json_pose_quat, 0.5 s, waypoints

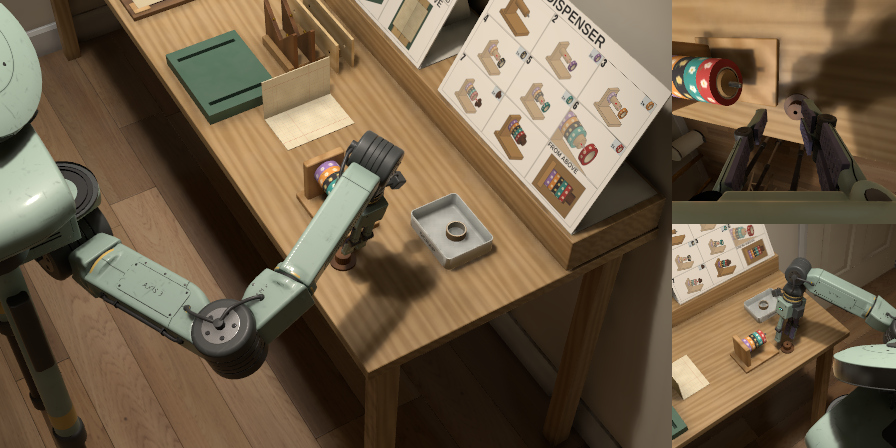R 660 -156 71, -5 27 -96, 0 -96 -27, 43. Base. Camera -11 -1215 1571, 34 55 -76, 85 -53 -1
{"arm": {"position": [0.660, -0.156, 0.071], "rotation": [0.138, -0.990, -0.003, 0.024], "gripper": 0.043}, "base": [0.000, 0.000, 0.000]}

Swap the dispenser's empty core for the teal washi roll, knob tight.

{"arm": {"position": [0.648, -0.161, 0.058], "rotation": [0.000, -0.971, -0.240, 0.000]}, "base": [0.000, 0.000, -0.001]}
